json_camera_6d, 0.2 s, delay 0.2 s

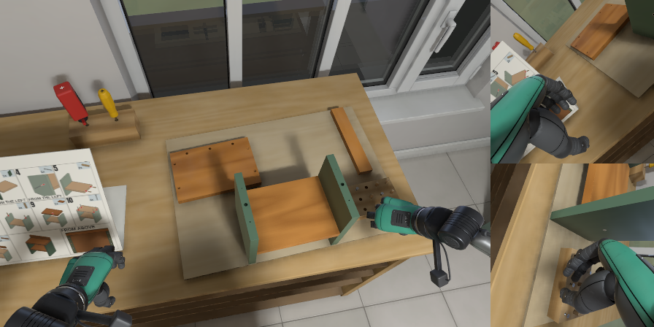R 352 144 830, 30 13 95, -94 -13 31, 16, tips 15 31 124, 24 63 126, 6 62 126, -10 40 67, -21 39 60. L -260 234 664, 0 50 86, -3 86 -50, 52, tips 15 -13 125, 20 -80 126, 4 -80 125, -13 -80 121, -27 -83 110. Base. Camera 880, 1 -50 -87
{"right": {"position": [0.352, 0.144, 0.830], "rotation": [-0.164, 0.983, -0.083, -0.940, -0.130, 0.315], "gripper": 0.016, "thumb": [0.015, 0.031, 0.124], "index": [0.024, 0.063, 0.126], "middle": [0.006, 0.062, 0.126], "ring": [-0.010, 0.040, 0.067], "little": [-0.021, 0.039, 0.060]}, "left": {"position": [-0.260, 0.234, 0.664], "rotation": [1.000, 0.028, -0.011, -0.030, 0.863, -0.503], "gripper": 0.052, "thumb": [0.015, -0.013, 0.125], "index": [0.020, -0.080, 0.126], "middle": [0.004, -0.080, 0.125], "ring": [-0.013, -0.080, 0.121], "little": [-0.027, -0.083, 0.110]}, "base": [0.000, 0.000, 0.000]}

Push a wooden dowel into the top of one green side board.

{"right": {"position": [0.349, 0.113, 0.849], "rotation": [-0.426, 0.879, -0.215, -0.884, -0.354, 0.304], "gripper": 0.016, "thumb": [0.015, 0.031, 0.124], "index": [0.024, 0.062, 0.126], "middle": [0.006, 0.062, 0.126], "ring": [-0.010, 0.040, 0.066], "little": [-0.021, 0.038, 0.060]}, "left": {"position": [-0.260, 0.234, 0.664], "rotation": [1.000, 0.028, -0.011, -0.030, 0.863, -0.504], "gripper": 0.052, "thumb": [0.015, -0.013, 0.125], "index": [0.020, -0.080, 0.126], "middle": [0.004, -0.080, 0.125], "ring": [-0.013, -0.081, 0.121], "little": [-0.027, -0.083, 0.110]}, "base": [0.000, 0.000, 0.000]}
